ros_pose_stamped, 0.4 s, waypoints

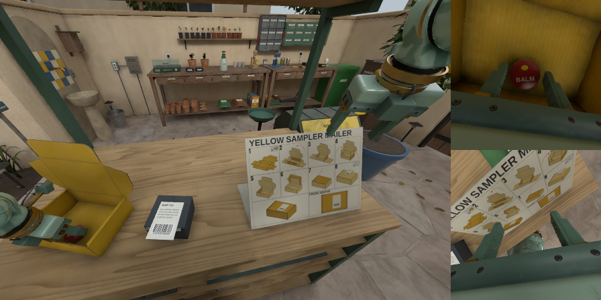R 474 -290 339, 31 -7 -95, -23 -97 0, 76. L 395 474 35, 30 -4 -95, -14 -99 -1, 58. Base. Head 0 37. Camera 175 1 513, 80 0 -60, 0 -100 0
right_pose: {position: {x: 0.4740, y: -0.2895, z: 0.3388}, orientation: {x: 0.980, y: -0.116, z: 0.159, w: 0.019}}
right_gripper: {position: 0.0764}
left_pose: {position: {x: 0.3947, y: 0.4738, z: 0.0351}, orientation: {x: 0.986, y: -0.070, z: 0.154, w: 0.007}}
left_gripper: {position: 0.0578}
base: {forward: 0.0000, left: 0.0000, turn_left: 0.000}
head: {pan: 0.001, tilt: 0.648}

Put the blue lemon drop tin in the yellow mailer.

right_pose: {position: {x: 0.4734, y: -0.2898, z: 0.3391}, orientation: {x: 0.980, y: -0.116, z: 0.160, w: 0.019}}
left_pose: {position: {x: 0.3813, y: 0.4739, z: 0.1285}, orientation: {x: 0.989, y: -0.069, z: 0.133, w: 0.004}}
left_gripper: {position: 0.0538}
base: {forward: -0.0001, left: 0.0000, turn_left: 0.001}
